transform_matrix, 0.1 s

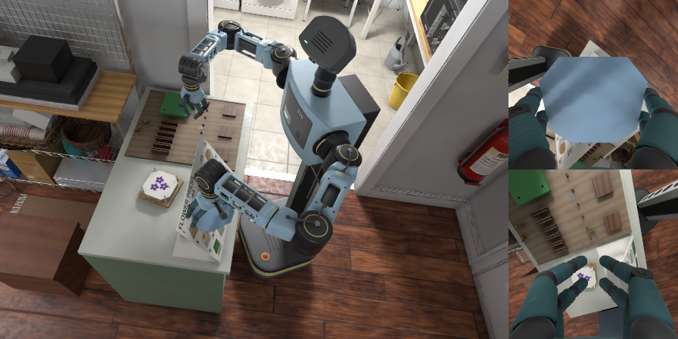R 420 -251 1147, 0 0 -100, -71 70 0, 16, tips 19 -16 131, 19 16 131, -19 16 131, -19 -16 131. L 468 193 1153, 0 -1 -100, 98 18 0, 112, tips 19 73 127, 19 -74 126, -19 -73 126, -19 73 126. Base. Camera 586 676 2142, -25 -50 -83, -94 32 9
right matrix: -0.704 -0.710 -0.001 0.420 -0.710 0.704 -0.004 -0.251 0.003 -0.002 -1.000 1.147; gripper: 0.016; thumb: 0.019 -0.016 0.131; index: 0.019 0.016 0.131; middle: -0.019 0.016 0.131; ring: -0.019 -0.016 0.131
left matrix: -0.180 0.984 -0.001 0.468 0.984 0.180 -0.005 0.193 -0.005 -0.002 -1.000 1.153; gripper: 0.112; thumb: 0.019 0.073 0.127; index: 0.019 -0.074 0.126; middle: -0.019 -0.073 0.126; ring: -0.019 0.073 0.126
base: 0.000 0.000 0.000

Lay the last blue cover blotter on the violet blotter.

right matrix: -0.704 -0.710 -0.002 0.420 -0.710 0.704 -0.004 -0.251 0.004 -0.001 -1.000 1.147; middle: -0.019 0.017 0.131
left matrix: -0.179 0.984 -0.002 0.469 0.984 0.179 -0.005 0.194 -0.004 -0.003 -1.000 1.153; thumb: 0.019 0.069 0.128; index: 0.019 -0.071 0.127; middle: -0.019 -0.069 0.128; ring: -0.019 0.068 0.128
